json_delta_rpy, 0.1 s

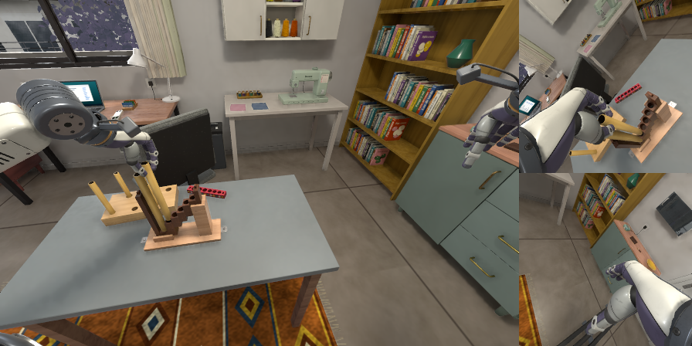R 625 -369 1121, 0 0 -100, 87 -50 0, 96, tips 15 -12 123, 21 106 124, 4 106 125, -13 107 122, -28 104 102. L 457 409 1058, 1 5 -100, -100 -9 -2, 12, tips 15 -33 124, 24 -59 125, 7 -60 126, -10 -43 56, -22 -41 51. Base. Camera 133 21 1360, 77 19 -61, 24 -97 0

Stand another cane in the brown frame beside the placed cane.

{"left": {"grip": 0.00}}
